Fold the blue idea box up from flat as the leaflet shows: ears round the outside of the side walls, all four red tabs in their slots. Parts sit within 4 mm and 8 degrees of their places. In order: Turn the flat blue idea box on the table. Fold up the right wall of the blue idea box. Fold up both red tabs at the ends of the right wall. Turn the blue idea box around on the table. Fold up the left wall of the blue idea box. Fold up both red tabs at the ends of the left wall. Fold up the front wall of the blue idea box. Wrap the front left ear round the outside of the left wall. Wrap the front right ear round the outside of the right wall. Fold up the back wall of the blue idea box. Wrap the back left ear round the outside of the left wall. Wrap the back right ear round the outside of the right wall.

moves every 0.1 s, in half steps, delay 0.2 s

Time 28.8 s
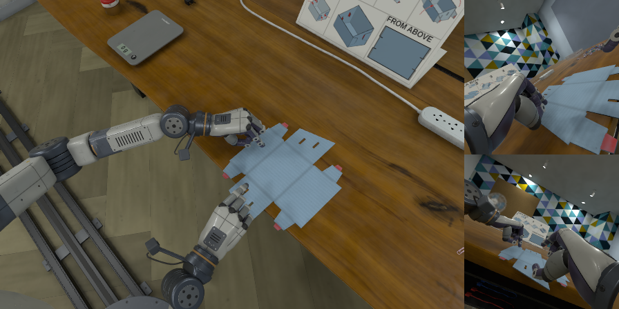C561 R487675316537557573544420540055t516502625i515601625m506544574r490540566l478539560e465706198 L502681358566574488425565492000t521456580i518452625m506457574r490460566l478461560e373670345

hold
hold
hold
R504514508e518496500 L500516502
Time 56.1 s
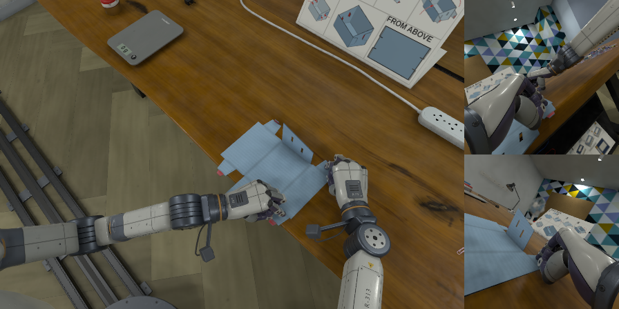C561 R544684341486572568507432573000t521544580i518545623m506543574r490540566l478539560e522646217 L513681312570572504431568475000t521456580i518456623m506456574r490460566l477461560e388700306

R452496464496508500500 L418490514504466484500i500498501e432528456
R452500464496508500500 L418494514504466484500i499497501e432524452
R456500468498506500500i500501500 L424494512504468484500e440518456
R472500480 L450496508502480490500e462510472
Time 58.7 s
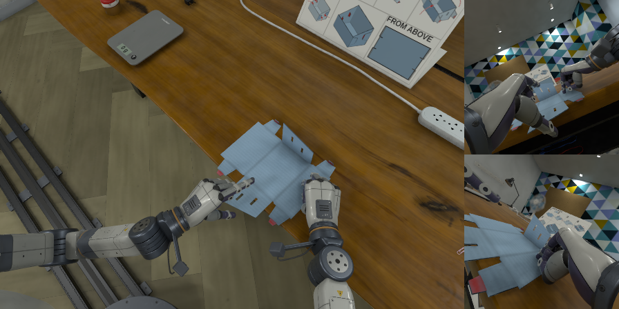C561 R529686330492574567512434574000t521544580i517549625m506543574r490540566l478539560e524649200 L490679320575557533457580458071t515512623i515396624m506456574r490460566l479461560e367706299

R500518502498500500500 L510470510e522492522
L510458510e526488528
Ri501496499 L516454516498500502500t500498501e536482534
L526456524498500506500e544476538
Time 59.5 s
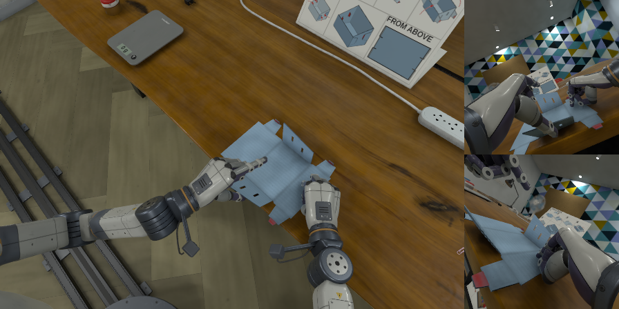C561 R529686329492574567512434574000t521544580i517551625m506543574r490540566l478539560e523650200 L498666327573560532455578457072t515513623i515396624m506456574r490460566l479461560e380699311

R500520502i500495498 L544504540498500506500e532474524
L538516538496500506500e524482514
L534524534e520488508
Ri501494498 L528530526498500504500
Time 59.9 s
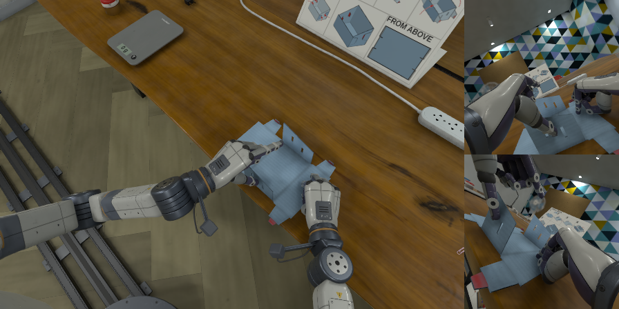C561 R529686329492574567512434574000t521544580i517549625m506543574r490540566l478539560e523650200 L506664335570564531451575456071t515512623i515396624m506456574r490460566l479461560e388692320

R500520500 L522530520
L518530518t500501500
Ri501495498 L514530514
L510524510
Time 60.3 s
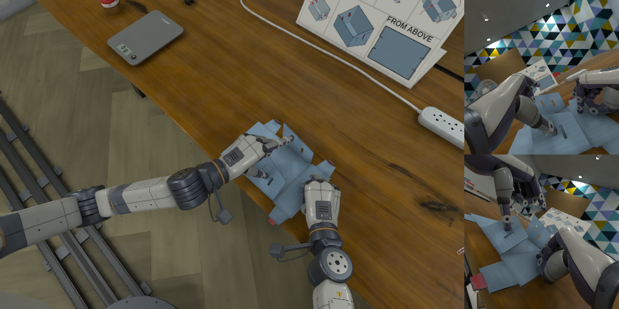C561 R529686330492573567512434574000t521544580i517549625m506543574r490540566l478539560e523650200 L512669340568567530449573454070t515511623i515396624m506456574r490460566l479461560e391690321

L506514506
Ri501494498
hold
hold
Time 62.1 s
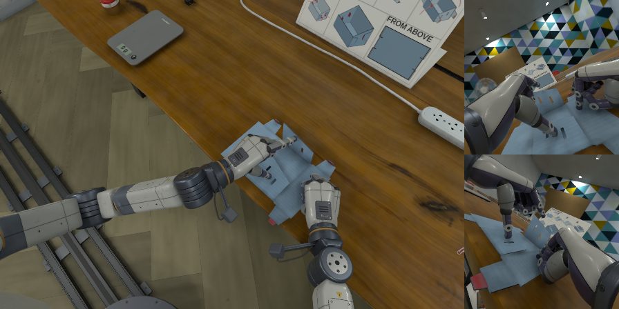C561 R529686329492573567512434574000t521544580i517549625m506543574r490540566l478539560e523651200 L513672342568567530449572454071t515512623i515396624m506456574r490460566l479461560e391690320

L486472484t500501500
Ri501495498 L482476482
L480482480
L478486478
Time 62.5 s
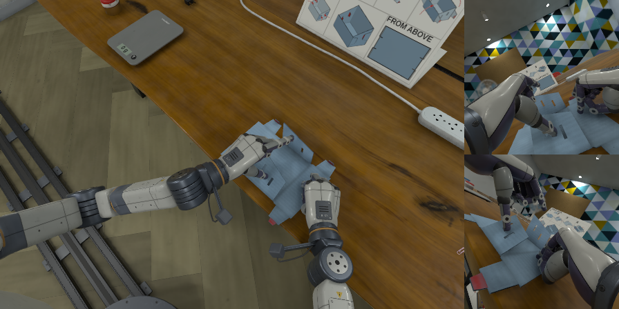C561 R529686330492573567512434574000t521544580i517548624m506543574r490540566l478539560e523650200 L511667339568567530449573454071t514512623i515396624m506456574r490460566l479461560e391690321

Ri500496498 L476490474e486504500
L470494470
Ri500497499 L466500466
R500508500 L468502474
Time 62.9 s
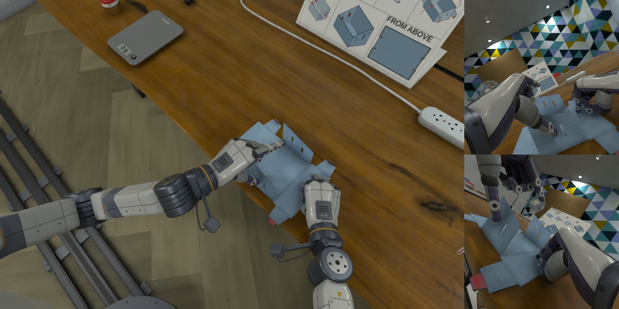C561 R529686330492573567512434574000t521544580i517548625m506543574r490540566l478539560e523650200 L505664334568567530449573454072t515513623i515396624m506456574r490460566l479461560e389691321

R500488498498502500500i500497499 L472504490498500504500e482512490
R500470494498510500500i500497498 L476504506
R498460484500522500500 L478504510498500504500
R496460478500532498500i500501500 L476502508
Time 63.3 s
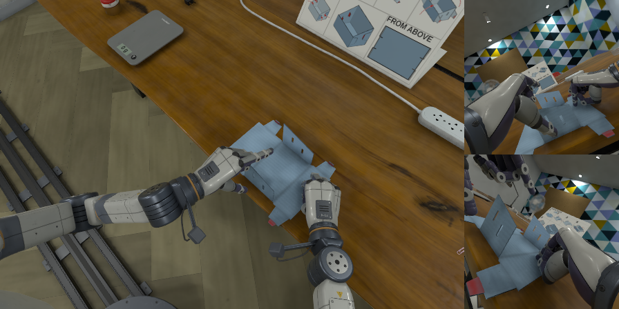C561 R529684329493574567513434574000t521544580i518546624m506543574r490540566l478539560e524649200 L498664330567568530448572454072t515513623i515396624m506456574r490460566l479461560e384694319

R496468476500534498500 L476502508500500504500
R498470478500534498500i499504501 L478504510498500504500
R500472478500534498500 L478504510498500504500
R498472478500534498500i500502501 L476504508498500504500
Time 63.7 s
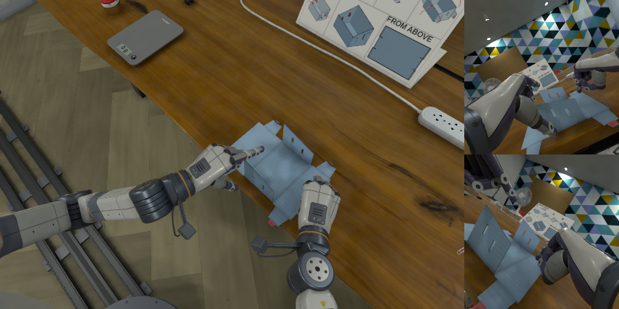C561 R529676325508574567529434570000t521544580i518545623m506543574r490540566l478539560e524648194 L493665332566570529446570453072t515513623i515396624m506456574r490460566l479461560e380694320

R498472478500534498500 L476504508498500504500
R498480484500526500500 L482502508
R500490492498512500500i500501500 L492502504
hold
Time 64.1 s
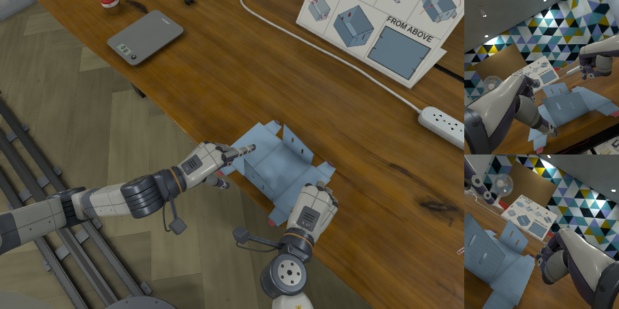C561 R529670319526574562545434560000t521544580i518547624m506543574r490540566l478539560e524651193 L488666334564572528444568452072t515513623i515396624m506456574r490460566l479461560e375694322

hold
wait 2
Rt500501507i498512503
Rt498490531i497532505
Rt495465543i497544503
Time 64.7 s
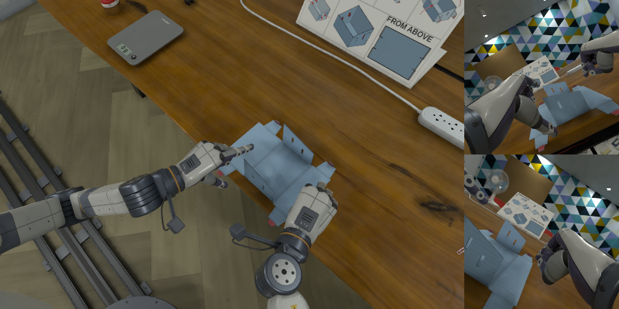C561 R529670319527574561546434560000t521544580i518545624m506543574r490540566l478539560e524650193 L488666334564572528444568452072t515513623i515396624m506456574r490460566l479461560e375694322

Rt495448533i499549497
Rt496456513i500535495l501500500
Rt498474500
hold
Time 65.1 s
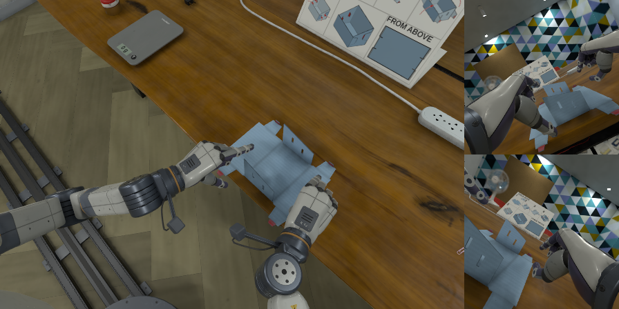C561 R529670319527574561546434560035t517514623i515585628m506543574r490540566l478539560e524650193 L488666334564572528444568452072t515513623i515396624m506456574r490460566l479461560e375694322

hold
Ri500503499
Rt500506501i499497501 Lt501493501i500504501
R488502492496500502500t501511501i500488501e504488498 L490504506496502506500t501483501i500512501
R472502480492500506500t500515501 L480506514492502512500t500484501i500512501
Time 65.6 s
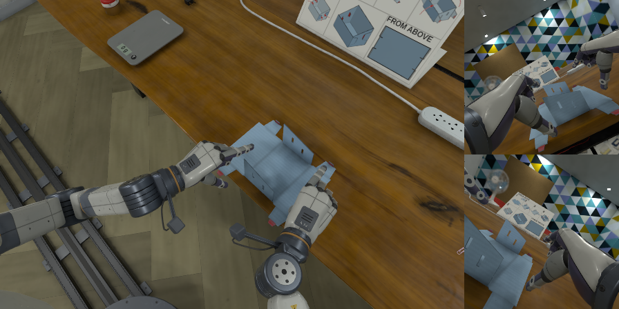C561 R529670319527574561546434560070t515488623i515603625m506543574r490540566l479539560e524650193 L488666334564572528444568452072t515513623i515396624m506456574r490460566l479461560e375694322

R464500474488500510500t500513500i500490499 L472508520490504514500t500487500i500509499
R462502474486498510500t500512500i500491499 L472508518490504514500t500486500i500509499
R464502474488498510500t500513500i500488500 L472510518490504514500t500486500i500511500
R464502474488498510500t500513500i500487500 L472510518490504516500t500487500i500513500
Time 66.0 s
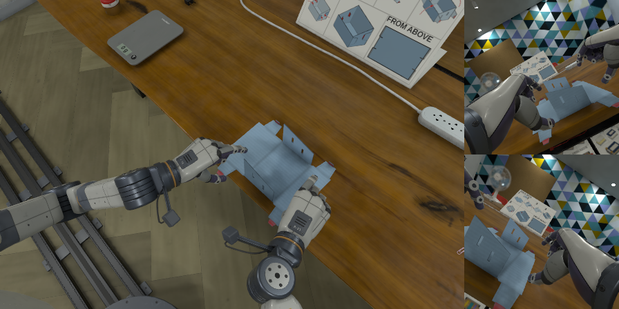C561 R524670316524578557548439563049t515503624i515590625m506543574r490540566l479539560e524648192 L484667336559577524439562450048t515495624i515409626m506456574r490460566l479461560e372692326

R464502474486498510500t500511500i500487500 L474510518490506516500t500490500i500512500
R464502476486498510500t500509500i500494500 L476512518490506516500t500501500i500502500
R468508480488500510500t500501500i500496500e504484500 L480518514490504514500t501489498i501513498m500500499r500500498l500500499
R476512486490500508500t500502500i500497500 L486520508492502510500t500498500i500505500m500500501r500500499l500501500
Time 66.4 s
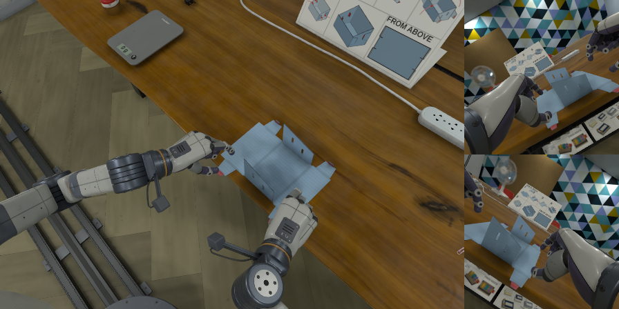C561 R516671310517585550551449569026t515518624i515575625m506543574r490540566l479539560e525645190 L478670340551585516431551449025t515480624i515424625m506456574r490460566l479461560e368687331

R482516492492498506500 L494518504494502508500m500500501
R488518496494498506500t501511498i501489498m500500498r500500498l500500498 L498516502494502506500t500491498i501509498m500500499l500500499
R492516500494500504500t500503500i500498500m500501500r500501500l501500500 L502516500496502506500t500501500i499500500m499500500r500500501l500499500
R496514502496500504500t501510498i501491498m500500499r500500499l500500499 L502514498m500500501
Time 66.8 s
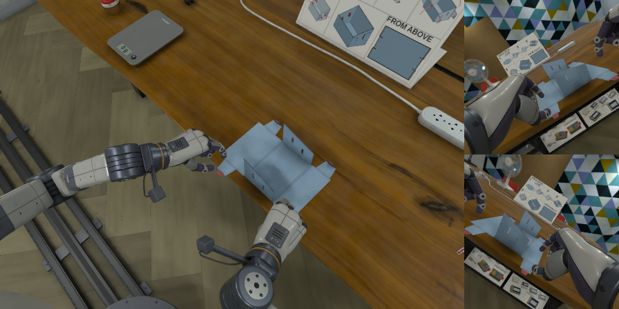C561 R510674306511589544554458573020t515522624i515570625m506543574r490540566l479539560e526643191 L475674342544590509426542448017t515476624i515431625m506456574r490460565l479462560e365685334

R498514502496500502500t499496501i499504501m500500502r500500501l500500501 L502514498498500502500m500500501
R498514502496500502500i499504501 L502514498498500502500
R498514502 L502512498498502504500i500499500
R498514502498500502500 L502512498498502504500
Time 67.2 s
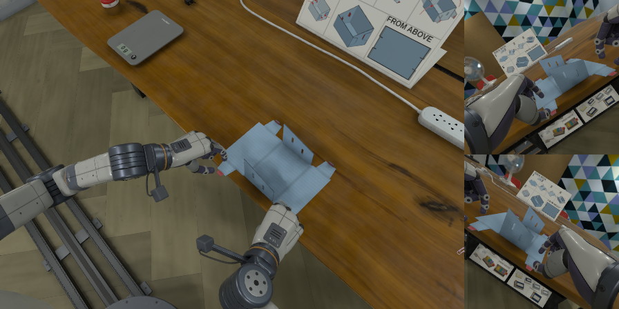C561 R509676306509591541555461574009t516530623i516564624m506543573r490540565l479539559e525644192 L475677342541591508425539447017t515476624i515431625m506456575r490460566l478461559e365685333

R498514502498500502500 L502512498
R498514504498498502500 L502514498498500502500
R498514504498498502500 L502512498498500504500
R498512502496500502500 L504512498
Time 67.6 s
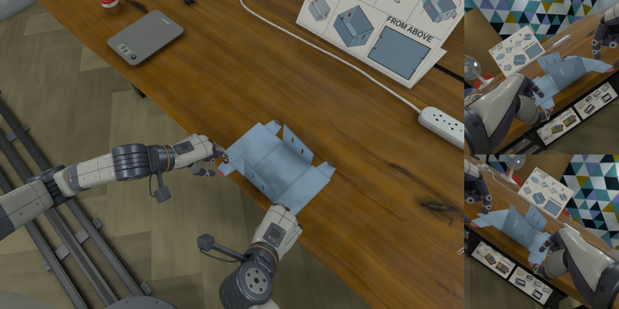C561 R508679307507592539555463575018t515524625i515570626m506543575r490540566l479539560e525645193 L476679341539592506423537447018t515476624i515431625m506456575r490460566l478461560e366686333

R498508502 L502508500498500502500
L500504500
hold
hold
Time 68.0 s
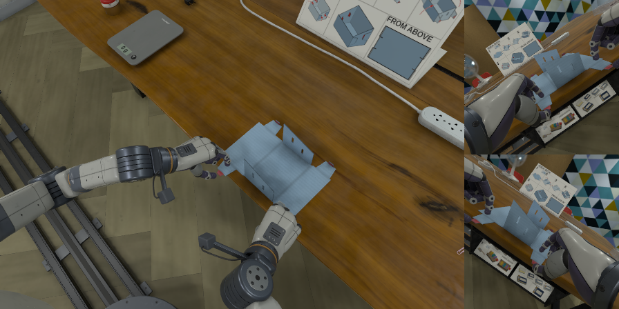C561 R508682307506593537555466576018t515524625i515570626m506543575r490540566l479539560e525646194 L476682341537593505422534447018t515476624i515431625m506456575r490460566l478461560e366686333

R498508496 L498508498500502500500e490496504
R494514496500502500500 L496514498500504500500
R494516496 L498516500
R498516500 L500516500
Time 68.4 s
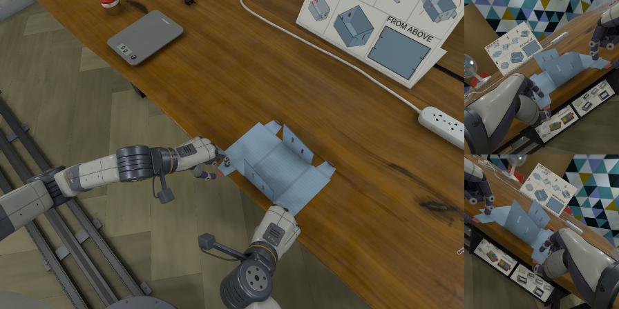C561 R508683307506593537556466576018t515524625i515570626m506543575r490540566l479539560e525646194 L476683341537593504422534448018t515476624i515431625m506456575r490460566l478461560e365686333

R502516500 L500516500
R500516500 L500514500
L500510500
hold
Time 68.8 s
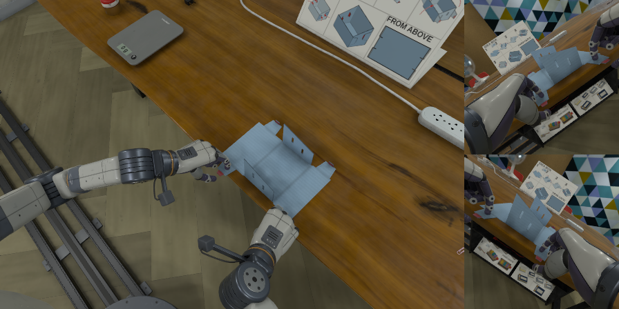C561 R507686307507592538556465575018t515524625i515570626m506543575r490540566l479539560e524648194 L476686341538593504421534448018t515476624i515431625m506456575r490460566l478461560e363686332

hold
R502506502t500507500i500494500 L502506502t500496500i500504500
hold
R502506504i500493500 L504506504t500496500i500504500
R502506504t500502499i500495499 L504506504t500497500i500505500
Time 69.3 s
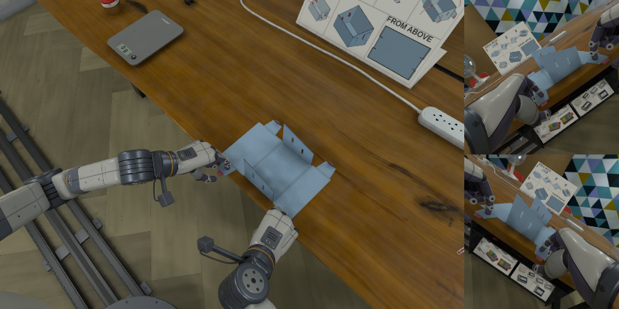C561 R507686307507592538556465575017t515525625i515570626m506543575r490540566l479539560e524649193 L475686340538592504422535448018t515476624i515430625m506456575r490460566l478461560e363687332

R504508504t500506499i501491498m500500497r500500498l500500498 L504506504t500497500i500505500
Ri501491498r500500497l501500497 L504506504i500505500
R502508504496500504500t500506499m500500497 L504508504i500503499
R504508504494500506500m500500497r500500497l501501497 L504508504496500506500t500496499i501506498m500500497r500500497l501500498
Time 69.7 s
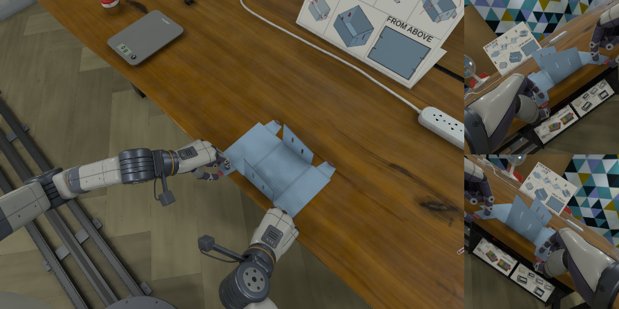C561 R508686307507592538556465575010t515530624i515567626m506543574r490540565l478539559e524649194 L476686341538592504422535449011t516471624i515433626m506457574r490460566l478461560e364686332

R504506504488500508500i501492498m500500497r500500497 L506506504492500512500
R504506506482500512500t500504499m500500497e506476522 L506506504488500518500t500495499m500500497r500500497l501500497
R504508506476502518500m500500497r500501498l500501498 L508506506484500524500m500500497r500500497
R504508506474500520500 L508508506482500528500m500500497r500500497l500500498
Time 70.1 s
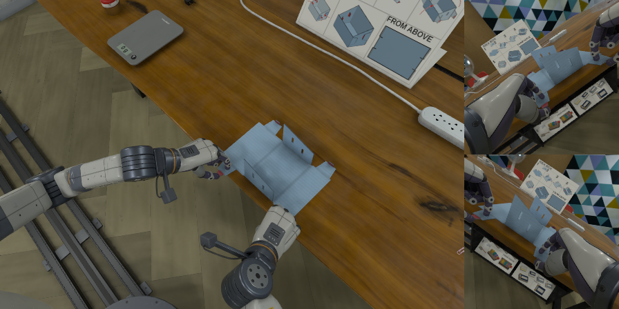C561 R508686308505594535557469576005t515534624i515565625m506544570r490540561l479540555e525647195 L477686341535594502421531448010t516471624i516435625m506456572r490460564l479460558e366685333

R502510504480500514500m500501498 L506510504486500520500m500500497l500500498
Rr500501499
Lm500500498r500499498l500499498
hold
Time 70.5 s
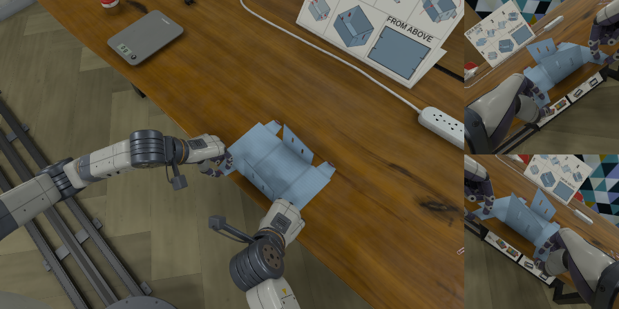C561 R509685309495597522560486579004t515534624i515563625m506544567r490541559l479541554e526642200 L477685342521598493417514446007t516469624i516437624m506456569r490460561l479460555e374681337

hold
R502512502486500510500i501494499 L504512502490500514500i500504499m500500499r500499499
R506512506476500518500t501504499 L508510506482500526500t500497499i500505499
R508512510470500522500i501493499m500500499r499501499l500500499 L512510508480500532500m500499498r500499499l500500499
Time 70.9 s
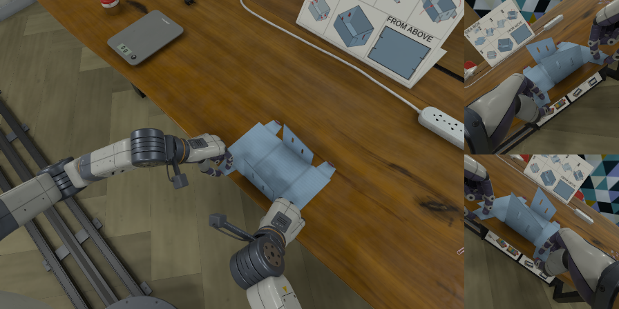C561 R509685309494598521560486579004t515535624i515563625m506545566r490542559l479541553e526642200 L477685342521598493417514446006t516468624i516437624m506456567r490459559l478459553e374681337

R506514510470500522500 L512512508480500532500
R506516510470500520500m500500499e496482540 L510514506480500528500
R506518510472498520500t500503499i500496499r500500499 L510516506482500526500r500499499
R504520508478498516500t500503499 L508516504486500522500i500500501
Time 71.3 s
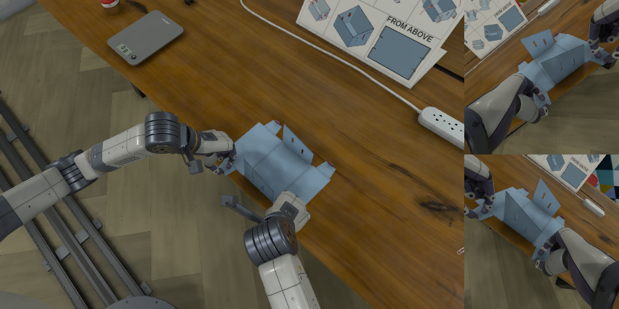C561 R510684310482598505561507579000t516536623i516559624m506544565r490542558l478541553e526638207 L479684343503598482417492445003t515467623i516441623m506455565r490458558l478459553e384676339

R502518504484500512500 L506518504490500518500
R498516500494500504500 L504516500494500508500t500498500
R496514498502500498500 L500514498500500498500i499497502
R494514496510500492500 L496512494508502490500t500497499
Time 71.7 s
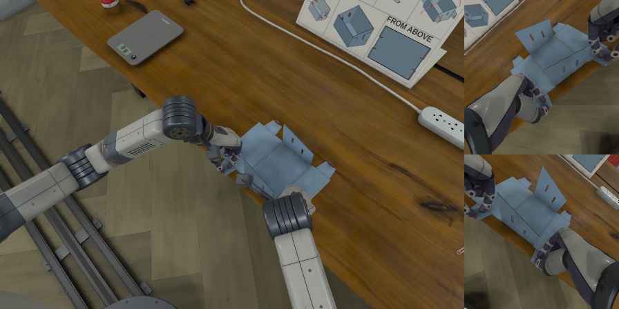C561 R511685312471595491558525577000t516538623i517552622m506544565r490542558l478541552e525636214 L480685344489595472419475446000t516466623i517446622m506455565r490457557l478459552e392671340

R494512496514498490500 L496512494510502486500i499497502l501499500
R496512496510498494500 L498512496506500490500
Lt500498500
hold
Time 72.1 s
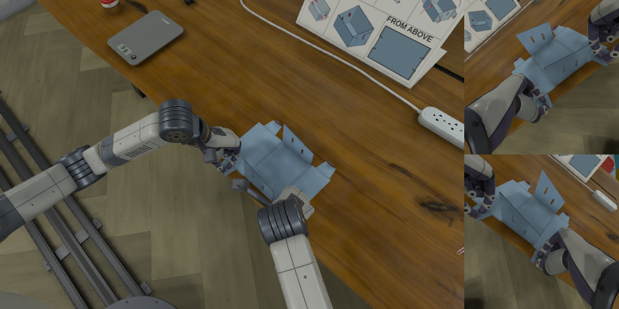C561 R510685311477597498559516579000t515540622i517553623m506544565r490542558l478541552e525637211 L480685344496597477417484446000t516465623i517447622m506455565r490457557l479459552e388673340

Lt500497500
Li499498501
hold
Lt500497499
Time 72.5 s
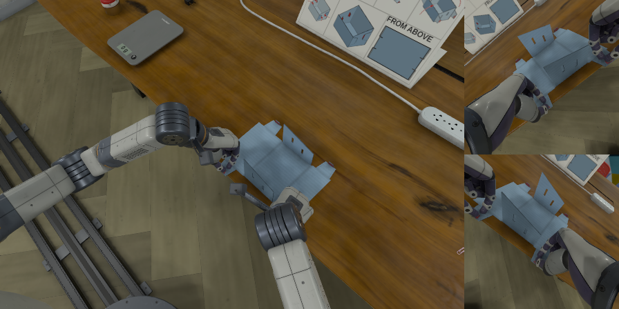C561 R510685311477597499559515579000t515540622i517553623m506544565r490542558l478541552e525637210 L480685344497597478418485445000t515464623i517447622m506455565r490457557l479459552e388674340

R500514500498500500500 Li500499501
R500512500 L500512498
R500506500t500498501i499504502m500500502r500499502l500500501 L500504498t500500501i499496502m500500502r500501501l500501501
R500496500502500498500t500493502i499509503m500499505r500499504l500500503 L498496498502500498500t500505501i499491502r500503504l500502504
R496482494514500490500t499489502i498512503m500497506r500497505l501497504 L494482496510500486500t499509502i498488503m500500506r500504505l501503505
R494472488526500482500i498511502m500500507r500499506l501498506 L490472494518500474500t500508501i499489502m500501504r500501506l500501505
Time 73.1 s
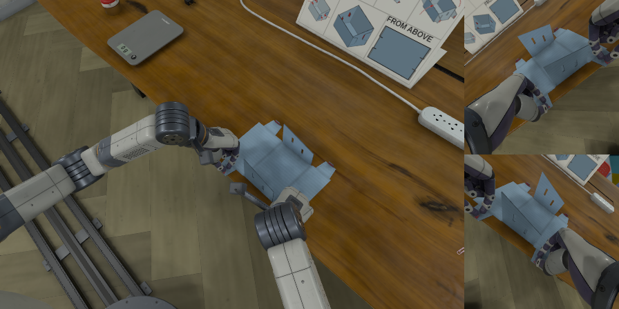C561 R510684311477597498559515579000t515539623i517553623m507544566r490542559l478541553e525637211 L480684344497597477418485445000t515463623i517446623m506455566r490458558l479459553e388673340

R490466486532500478500 L486466492520500468500i499495501m500500503l500500504
R492470488530500478500r500500502e506500456 L486470492520500470500t500502500m500500502r500499503l500500502
R496482492518500488500r500500501 L492482496512500482500m500500502l500500501
R498494498506500496500r500500501 L498496498504500494500m500500502
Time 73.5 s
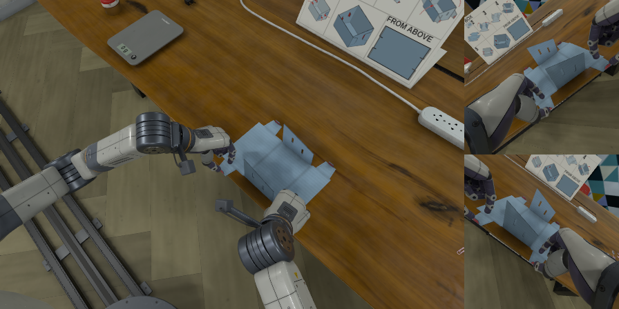C561 R509678310491598516560492580011t514529624i515566626m507544573r490540565l479539559e526637204 L478678343516598489417507445011t515471624i515434626m507456570r490460565l479461559e381676339

Ri500499500 Lm500500502
L500502500
Lm500500502
hold
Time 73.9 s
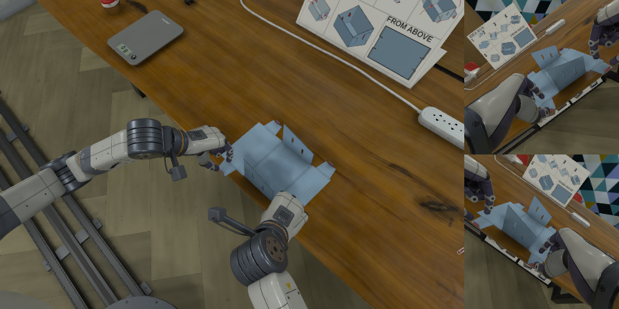C561 R509677309494598521560486579011t514529624i515565626m507544574r490540566l479539560e527637201 L478677343521598493417514445011t515472624i515434626m507456573r490460566l479461560e377678339

R516500514498500502500 L516500516498500502500
R546500538492500506500 L540500544494500508500
R568500556488500508500 L560500566492500512500
R574500562486500510500 L566500572492500514500
R574498562488500510500 L566498572492500514500
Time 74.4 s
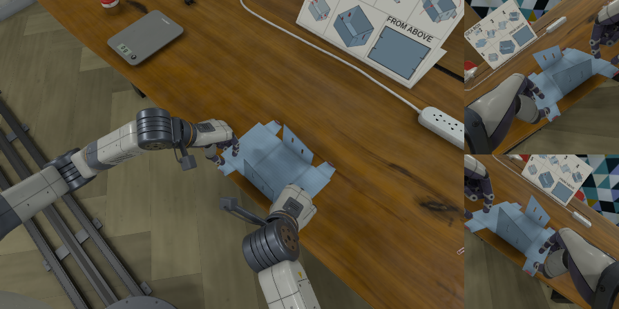C561 R515677314492598518560491580011t514528624i515565626m507544574r490540566l479539560e526636204 L483677348517598490417509445011t515472624i515434626m507456574r490460566l479461560e382676340

R572498562488500508500 L564498570492500512500
R568506560488502508500e478484576 L562504564492500512500
R560512560488502508500 L562514556492500512500
R544520548490500506500 L550522542494500510500
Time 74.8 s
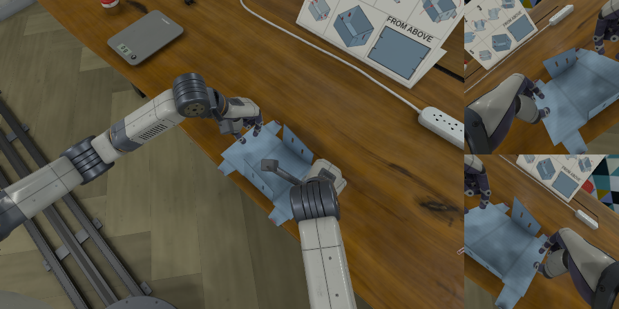C561 R531677327484598508560503580011t514528624i515565626m507544574r490540566l479539560e524634217 L497677363507598484416497445011t515472624i515434626m507456574r490460566l479461560e398665341

R526528532492500504500 L534526526496500508500
R512532516496500502500 L518530512
R504530506 L508530504
R494524496 L496526496
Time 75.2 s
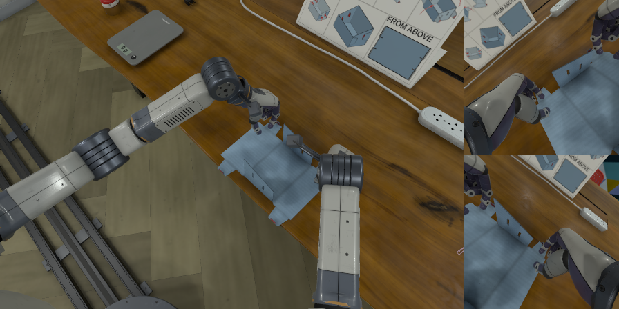C561 R539682335479598501560512579011t514528624i515565626m507544574r490540566l479539560e518633233 L506681370499598479417487446011t515472624i515434626m507456574r490460566l479461560e412654339

R482516482i500501500 L480516482
R472516474 L472516474
R470516470 L468518472e462530508
R470516470 L468518470496498504500
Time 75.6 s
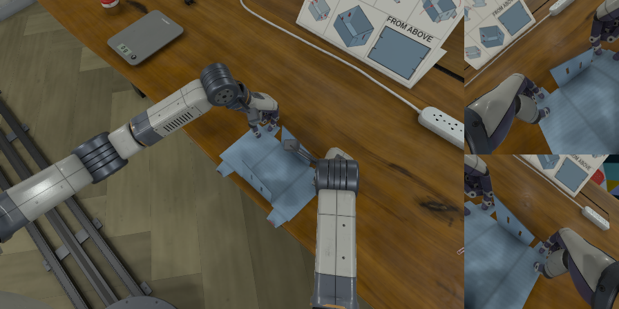C561 R537683334480598502560511579012t514528624i515566625m507544574r490540566l479539560e518635232 L504683368501598480417490446012t515472624i515433626m507456574r490460566l479461560e410657338

R470516470 L466518470i500502499
R474506472498498502500 L472508476498500502500i500503499
R484486476502498498500i500499500 L478490486500502500500
R488466470510498494500 L476470490504502492500i500501500
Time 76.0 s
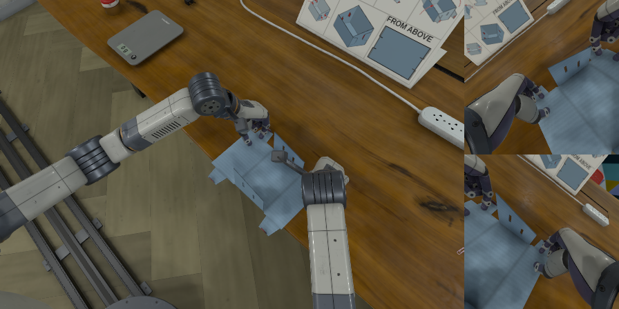C561 R531684328480598503560510580011t514528624i515566625m507544574r490540566l479539560e521635225 L498684362501598480417490445011t515472624i515435625m507456574r490460566l479461560e403662340

R484450454522496488500 L460452484512504482500i500500501
R478452444530494486500e524494402 L458448480518504476500i500499500
R478464448534494490500 L478450482520500474500i500499500
R482474456536496494500 L504454484518496472500
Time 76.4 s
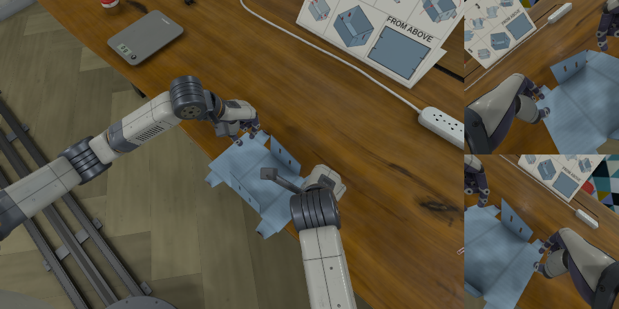C561 R527675319488598516558494582011t514528624i515565625m507544574r490540566l479539560e526634209 L491675359512599488416504447011t515472624i515435625m507456574r490460566l479461560e392667342

R486480460538496498500 L522454484518494472500
R486478464538496498500 L530452484520494474500
R486480466536496498500 L532452482520492474500
R486482466538496500500 L534452484520492474500
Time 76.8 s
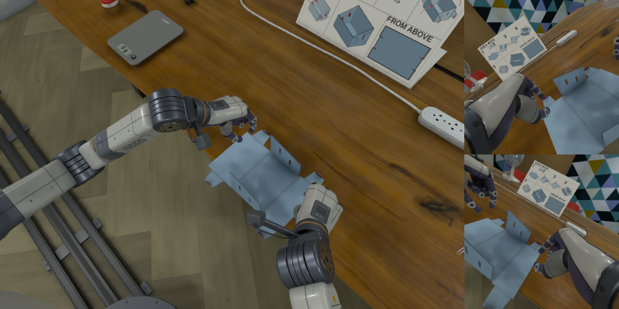C561 R524670312491592538555472579011t514528624i515565625m507544574r490540566l479539560e527637194 L494666357530595501420526446011t515472624i515435625m507456574r490460566l479461560e389670341

R486482466538496500500 L536454484520492474500
R486482464538496498500 L542460474518492476500
R486482466538496498500 L554474456512492484500
R488486474530496500500 L550486456508494490500
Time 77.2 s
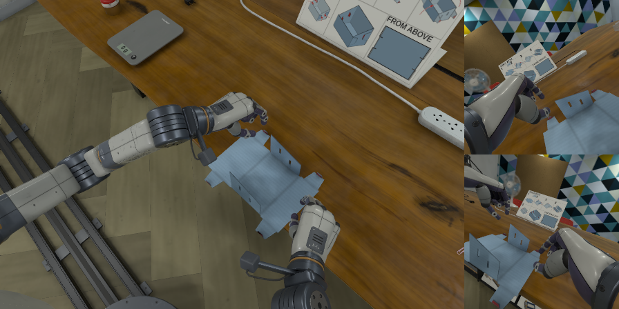C561 R521665306491578562552451570011t514528624i515565625m507544574r490540566l479539560e524644179 L502656354547587516430548446011t515472624i515435625m507456574r490460566l479461560e392672339

R496494488 L526494476
R500500498504500500500 L504500496
hold
hold
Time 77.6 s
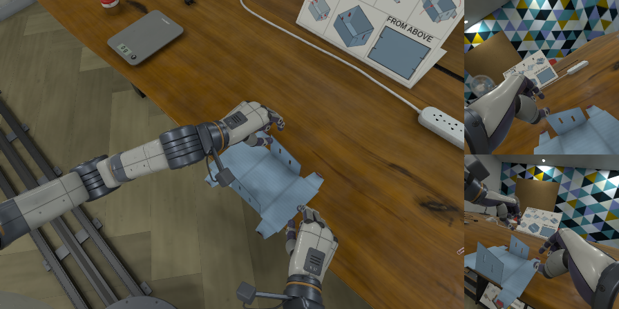C561 R519662302490567574550439562011t514528624i515565625m507544574r490540566l479539560e520651169 L510653347552583522435555447011t515472624i515435625m507456574r490460566l479461560e400673333

R502500500
hold
hold
Lt500507502i499489501m499500505r500500501
